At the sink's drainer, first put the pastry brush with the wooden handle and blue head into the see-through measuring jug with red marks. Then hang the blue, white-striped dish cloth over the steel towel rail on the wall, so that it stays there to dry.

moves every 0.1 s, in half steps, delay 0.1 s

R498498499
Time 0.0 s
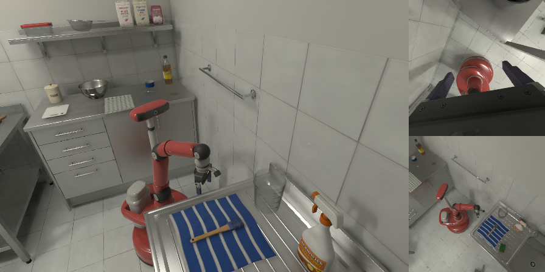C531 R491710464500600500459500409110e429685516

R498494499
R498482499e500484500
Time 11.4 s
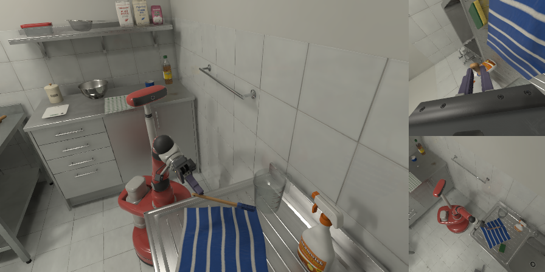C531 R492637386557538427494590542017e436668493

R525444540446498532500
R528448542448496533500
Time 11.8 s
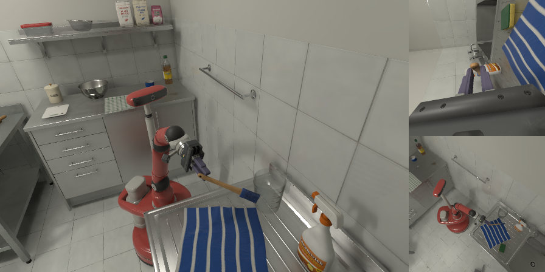C531 R498626394552520417471596505017e435663505

R539464553453492537500
R543470554453490537500
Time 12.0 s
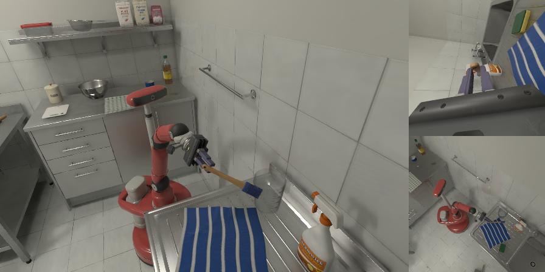C531 R502622399552512415458590487017e433662510

R548474558454486539500
R549478561457486543500
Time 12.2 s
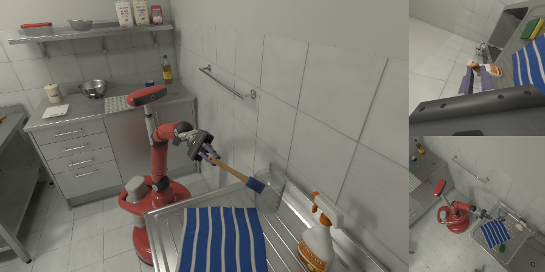C531 R507619405554505416447580471017e431661513

R554484563458486544500
R559486567460484544500
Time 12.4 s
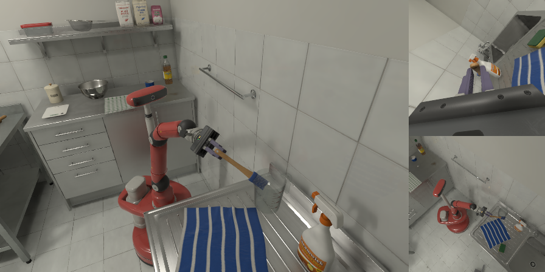C531 R512617411558501418437564457017e430661516

R562492571462484545500
R561496572462484545500
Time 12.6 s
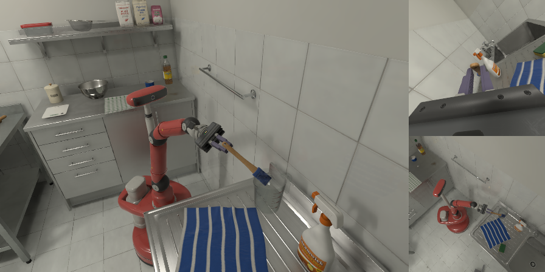C531 R519616418562500422431546445017e429660517

R559498572464484541500
R553500565467486538500
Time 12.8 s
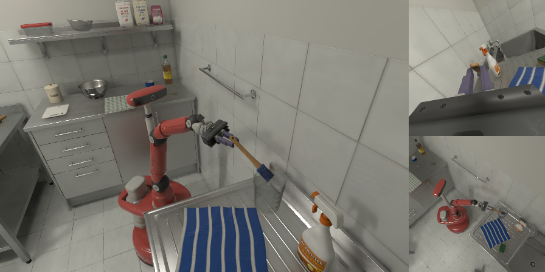C531 R526616426567500425428526436017e429660518

R542502552475488529500
R527502535484492519500
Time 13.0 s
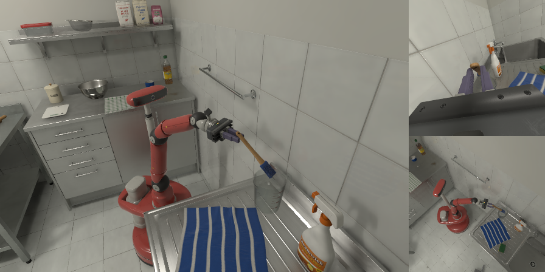C531 R531616433570501429429509430017e430660519

R513500516492496510500
hold
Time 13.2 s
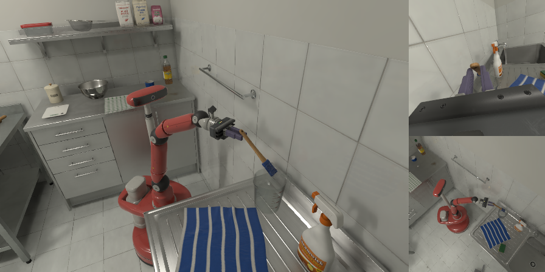C531 R534616436572501430430501428017e430660519

hold
hold
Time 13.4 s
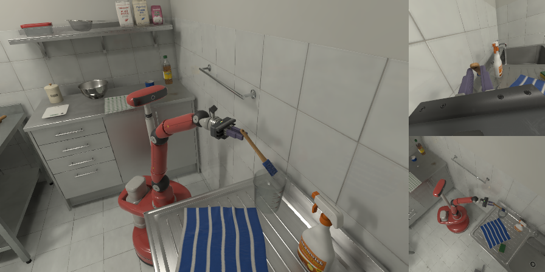C531 R534616436572502431431500428017e431660519

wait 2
R494498498
R493500495
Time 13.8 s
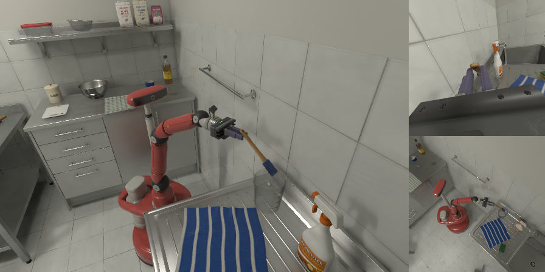C531 R534616436572502431431501428017e431660519

hold
hold
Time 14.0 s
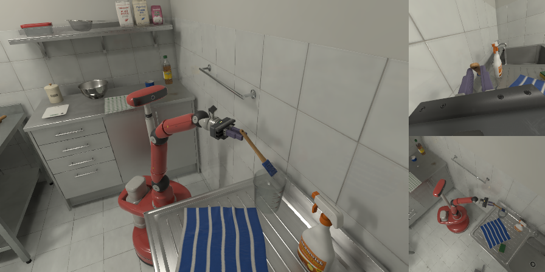C531 R534616435572502431431501428017e431660519

hold
R502506496503500503500
R508516490507500509500
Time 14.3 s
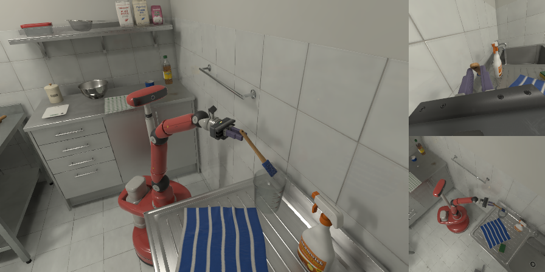C531 R534616435572502431431501428017e430660519

R516530483514500514500
R522542477518500518500
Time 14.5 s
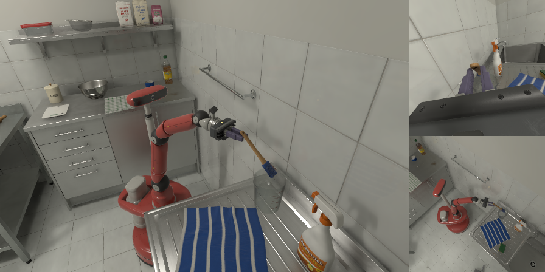C531 R535618435572505431431500428017e432661518

R528552475522500524500
R531558472524500525500
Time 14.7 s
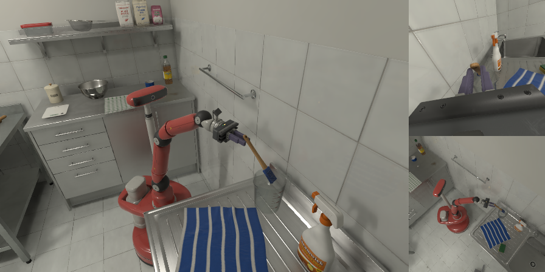C531 R537622432571515431430501428017e437662516

R530562469522500524500
R527560470520500521500
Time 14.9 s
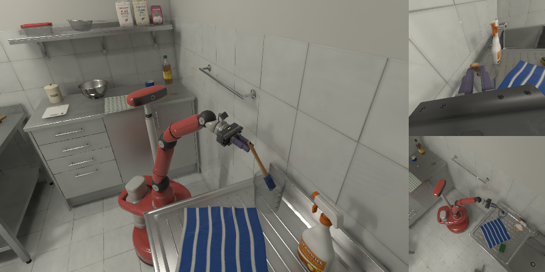C531 R541629429569528433430500428017e445665511

R520552478517500516500
R512544486511500511500
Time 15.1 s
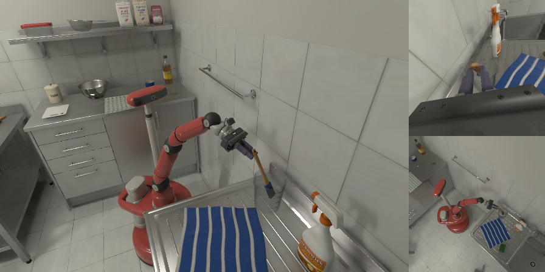C531 R544635426566538436430500428017e452669505

R505534493506500507500
R501526498505500504500
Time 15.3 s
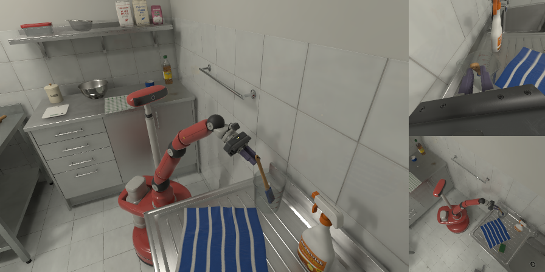C531 R546640424564544438430500428017e455671502

R501516498
hold
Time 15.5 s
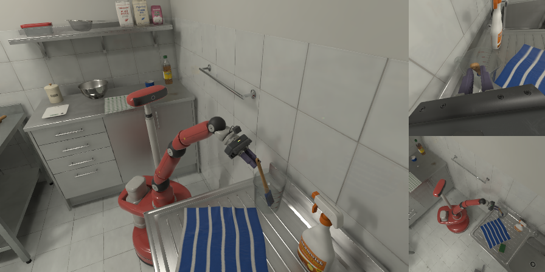C531 R546643424564546438430500428017e455671502

hold
R496498500
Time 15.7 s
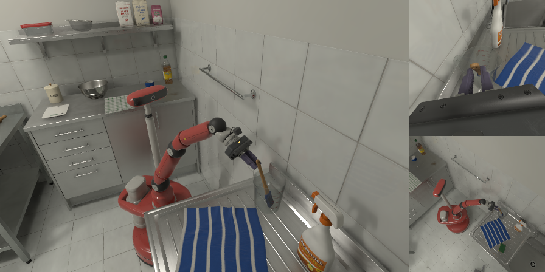C531 R547644424564547439430500428017e455671502

hold
hold
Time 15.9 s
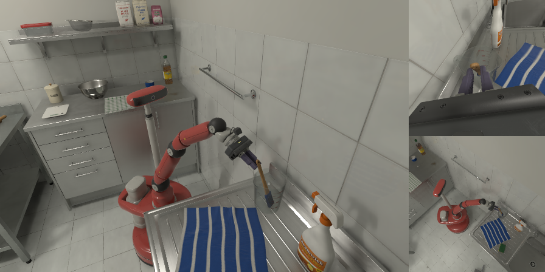C531 R546644424564547439430500428017e455671502

R498498499500500500524
hold
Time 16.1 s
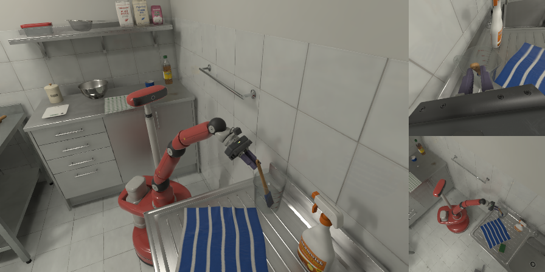C531 R546644424564547439430500428017e455671502

hold
hold
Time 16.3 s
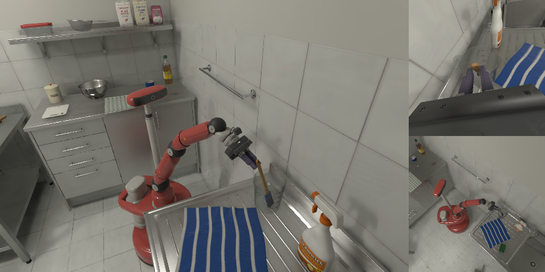C531 R546644424563547439430500428017e455671502

hold
hold
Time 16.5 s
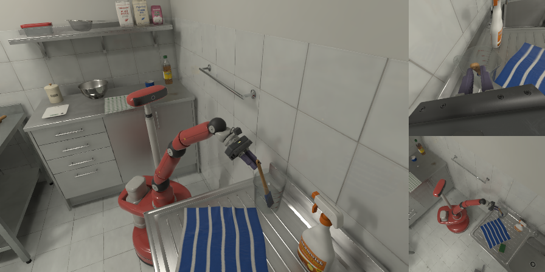C531 R546644424564547439430500428017e455671502

hold
hold
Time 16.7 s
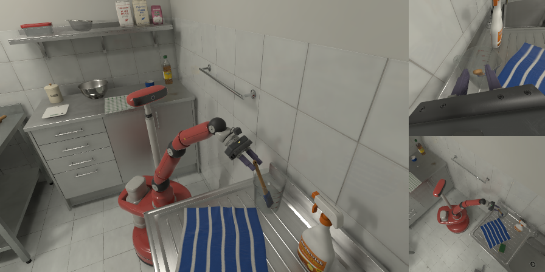C531 R546644424564547439430500428041e455671502

R495498502
R487490512
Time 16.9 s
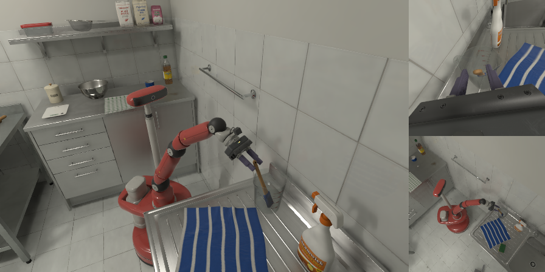C531 R546644424564547439430500428041e455671502

R471482523500500500505
R449482531504496506500
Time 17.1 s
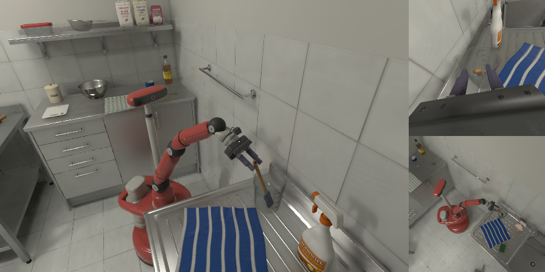C531 R546644425564547439430500428041e454670503

R430492530507490514507
R423528503514480525500
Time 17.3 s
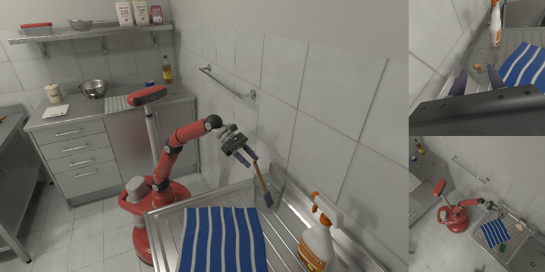C531 R541642428563548440431500427046e450668506

R424562474521472534500
R432582451520468536500
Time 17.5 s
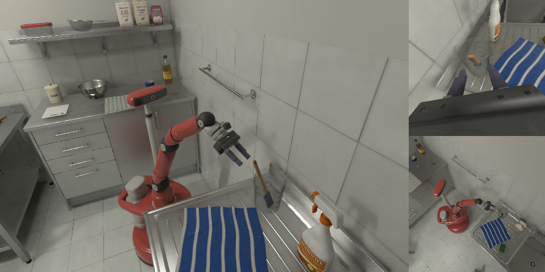C531 R533643430563556446436497423048e445666506

R436582444517468533500
R438576440511470526500
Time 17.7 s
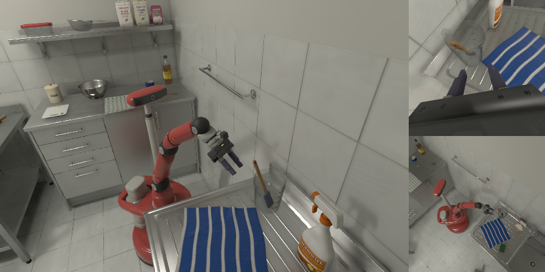C531 R526652425560568458446496416048e445668499

R442574435506472522503
R448568436503472519500
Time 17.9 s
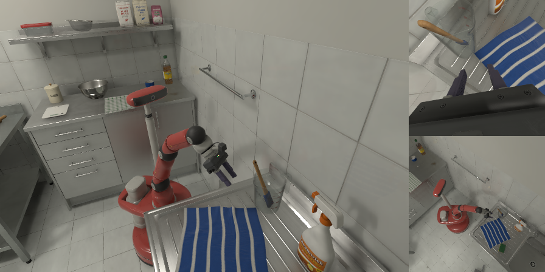C531 R520660418557575467456495410048e445670492

R456562439500474515500
R466548451500482511500
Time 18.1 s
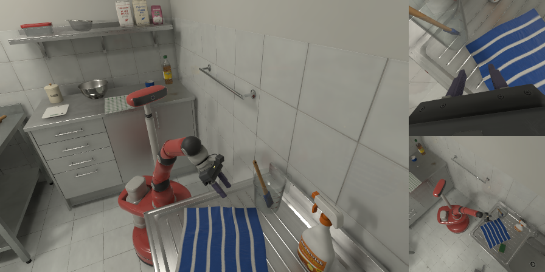C531 R514668412555579474466493406051e444673486

R475530471500488506500
R487514488
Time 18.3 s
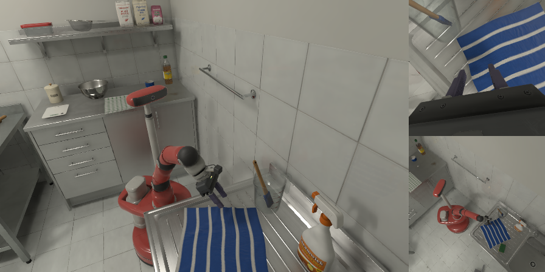C531 R510673406554582478473492404051e444676481

R494504498
hold
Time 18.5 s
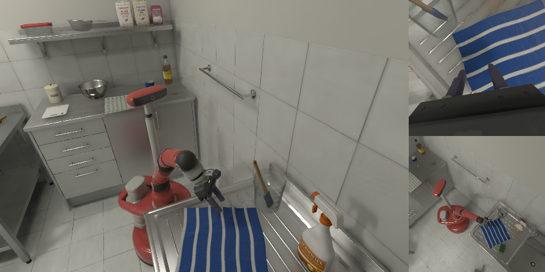C531 R509675404553582480476491403051e443677479

hold
hold
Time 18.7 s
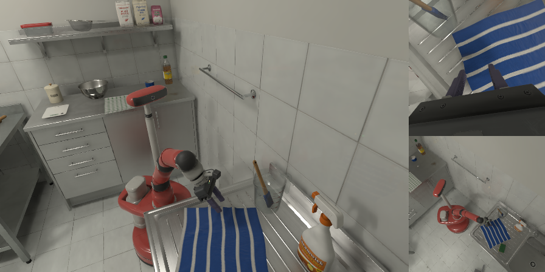C531 R509675404553582479476491403051e443676479

hold
R501498503
R500498504
R500498504
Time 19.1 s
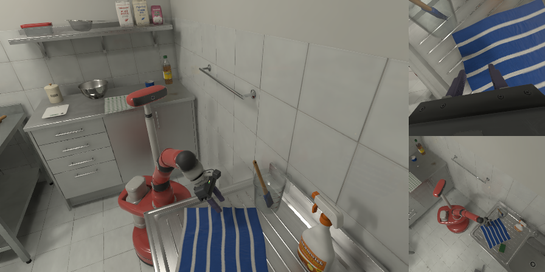C531 R509675404553582479476491403051e443677479

hold
hold
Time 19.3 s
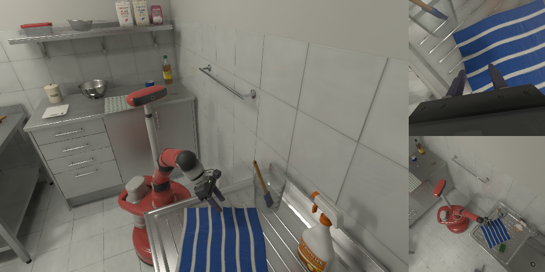C531 R509675404553582479476491403051e443676480

hold
R497510501503496503500
R496522500506490507500
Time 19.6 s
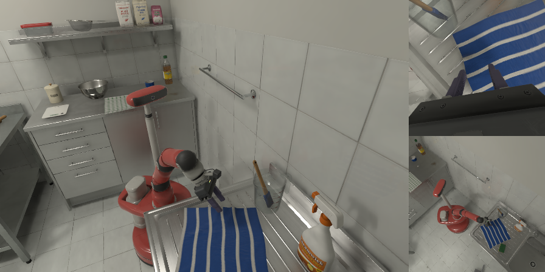C531 R509675404553582479476491403051e443676480

R496534498511488511500
R496538500511488511500
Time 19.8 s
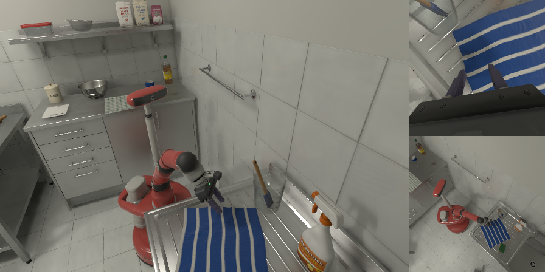C531 R509678404552584483479493403051e444678477

R497536501509492510500
R496522505
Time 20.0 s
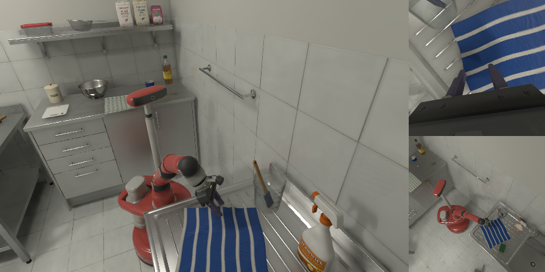C531 R509682404549587488483496401051e446682473

R498512506
R496504505502500501460
